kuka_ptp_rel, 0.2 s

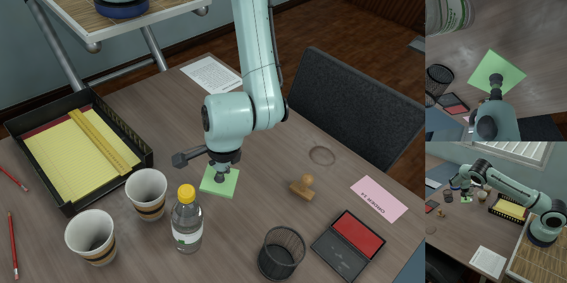R joints -8 70 -28 69 36 49 68, 902 -200 102, 0 0 -100, -99 10 0, 0. Camera 1178 -492 673, -48 46 -74, 65 76 5

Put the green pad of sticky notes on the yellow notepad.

PTP_REL {A1 -1.38, A2 -4.04, A3 0.02, A4 10.93, A5 3.02, A6 -5.67, A7 -1.90}
